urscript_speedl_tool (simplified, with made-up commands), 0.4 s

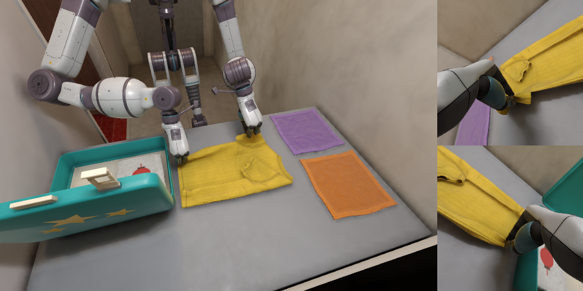R -137 654 480, -7 100 7, 23 8 -97, 0, tips 21 47 154, 25 66 155, 9 56 78. L 136 601 579, 11 99 12, -48 -5 88, 0, tips 21 -44 154, 25 -64 155, 9 -56 79. Base. Camera 690, 1 76 65, 100 -2 0

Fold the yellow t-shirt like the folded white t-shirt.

right: speedl(in_tool([-0.002, 0.014, -0.010, 0.06, 0.01, 0.00]), a=5)
right: rq_move(254)
right: set_thumb([0.000, 0.000, 0.000])
right: set_index([0.000, 0.000, 0.000])
right: set_middle([0.000, 0.000, 0.000])
left: speedl(in_tool([0.011, -0.067, -0.042, -0.06, -0.11, 0.24]), a=5)
left: rq_move(255)
left: set_thumb([0.000, 0.000, 0.000])
left: set_index([0.000, 0.000, 0.000])
left: set_middle([0.000, 0.000, 0.000])
set_base([0.000, 0.000, 0.000])
